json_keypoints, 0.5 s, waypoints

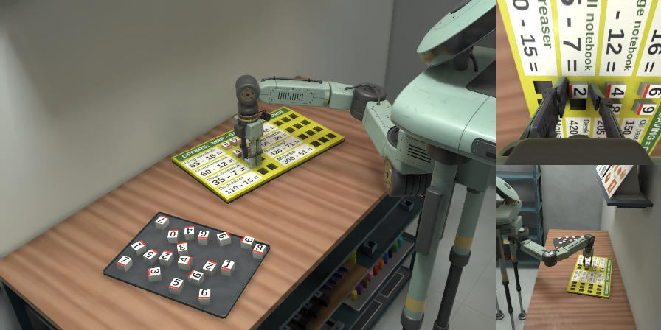R 770 -22 39, 0 0 -100, 99 -16 0, 40. Base. Camera -209 1060 1025, 55 -61 -57, -75 -65 -4
{"arm": {"points": [770.1, -21.8, 159.1, 740.9, -17.0, 39.1, 799.7, -26.7, 39.2]}, "base": [0.0, 0.0, 0.000]}

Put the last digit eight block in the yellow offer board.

{"arm": {"points": [745.8, 3.9, 207.5, 717.3, 11.5, 87.4, 774.9, -3.8, 87.6]}, "base": [-0.2, -0.1, 0.000]}
